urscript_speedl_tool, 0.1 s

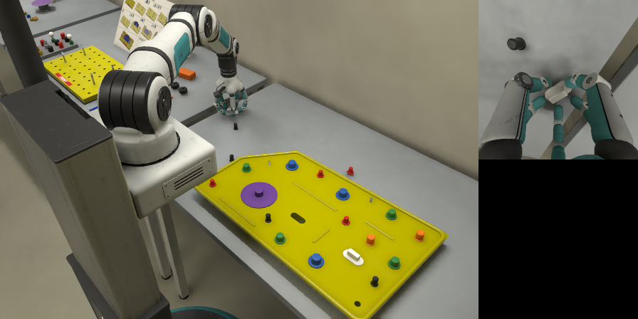R -81 905 1395, 0 100 -1, -18 0 98, 45, tips 0 -31 147, 30 -9 146, 18 24 146, -18 25 147, -30 -10 146. Base. Camera 885, -4 64 77, 100 6 0

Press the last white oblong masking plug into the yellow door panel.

speedl(in_tool([0.000, 0.000, 0.000, 0.00, 0.00, 0.00]), a=5)
rq_move(190)
set_thumb([0.000, 0.030, -0.005])
set_index([-0.024, 0.005, 0.000])
set_middle([-0.010, -0.016, -0.002])
set_ring([0.023, -0.019, 0.001])
set_little([0.019, 0.006, -0.001])
set_base([0.000, 0.000, 0.00])
